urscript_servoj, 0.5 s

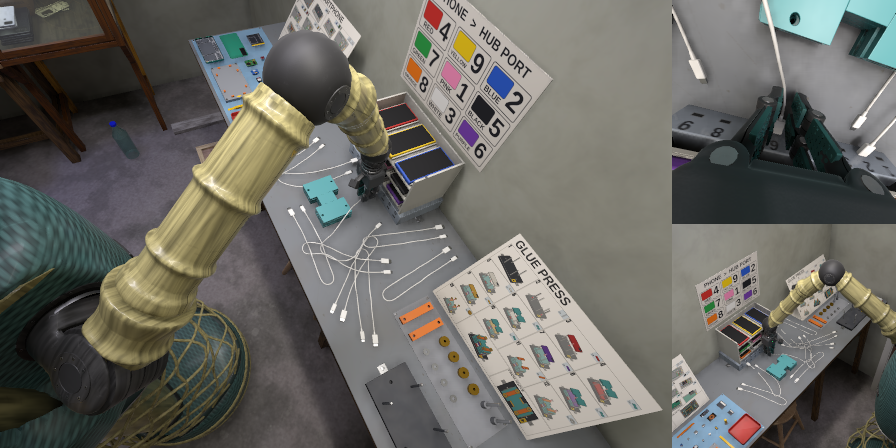R joints 130 5 -1 96 -10 -30 30, 804 -288 34, 7 -4 -100, 45 89 -1, 15. Torso joints 653. Base. Camera 191 -501 943, 44 21 -87, 59 -80 10
servoj([2.2648, 0.0949, -0.0178, 1.6757, -0.1696, -0.5172, 0.5299])
rq_move(221)
set_torso([0.653])
set_base([0.000, 0.000, 0.0000])

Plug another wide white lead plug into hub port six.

servoj([2.2626, 0.0922, -0.0225, 1.6710, -0.1716, -0.5045, 0.5317])
rq_move(255)
set_base([0.000, 0.000, 0.0002])
